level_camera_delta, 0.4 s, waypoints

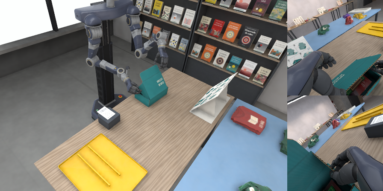R 43 976 1170, 93 30 -23, -24 0 -97, 0, tips 16 40 124, 22 55 126, 4 54 125, -12 46 120, -29 50 110. L 175 812 1305, -28 92 -27, -48 11 87, 73, tips 15 -2 125, 21 -91 125, 4 -90 126, -13 -91 121, -28 -93 108. Base. Camera 1088, 5 66 75, 100 -7 0

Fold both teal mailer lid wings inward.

R502506502501498501499t500522490i498485493m501491496r500501500l500500500 L449498426499500500501t500500500i500499500m500500500l500500500 B500500500
